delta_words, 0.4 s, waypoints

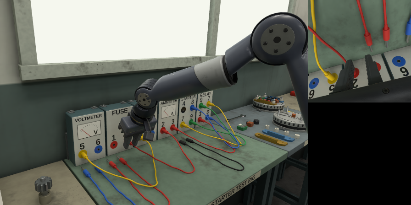R -71 355 716, -29 88 37, -79 0 -61, 24. Base. Camera 423, 1 28 96, 100 -3 0

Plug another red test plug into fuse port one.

R left 16 down 2 near 24 tipnear 2 ccw 1 tipright 1 B500500500
